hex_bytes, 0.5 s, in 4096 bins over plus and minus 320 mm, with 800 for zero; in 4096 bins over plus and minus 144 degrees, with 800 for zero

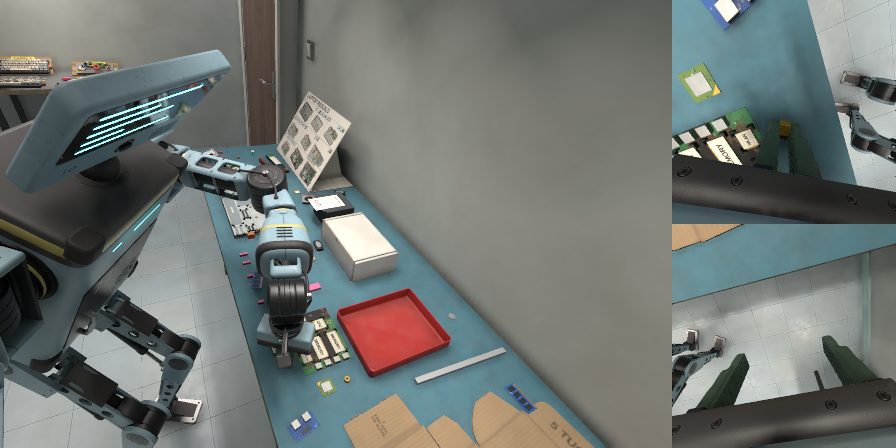R -11 610 -2, 0 100 0, 42 0 -91, 89. L -48 692 434, 0 100 0, -98 0 18, 12. Base. Camera 713, 5 58 81, 100 -9 0

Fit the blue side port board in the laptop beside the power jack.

7F47F08628017FF5CE8336658236EF8038007D9FFF800800800
